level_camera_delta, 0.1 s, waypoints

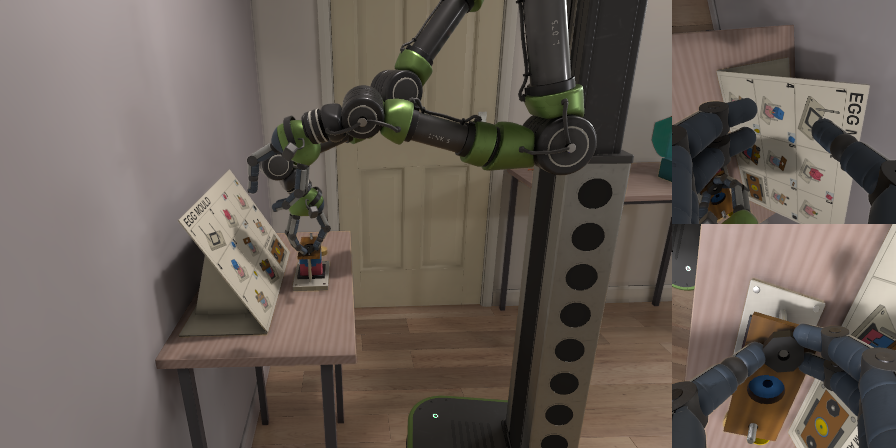R -88 448 1057, -1 100 0, -92 -1 -38, 20, tips 0 -21 145, 12 15 147, -12 17 146. L -139 239 820, -55 83 5, -82 -55 16, 39, tips 0 29 146, 12 -27 147, -12 -27 147. Camera 1362, -1 35 94, 100 4 0

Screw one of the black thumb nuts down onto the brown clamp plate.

R499500501499625499486t500512496i500490496m500491497 L501499501500500500501t500500500i500500500m500500500
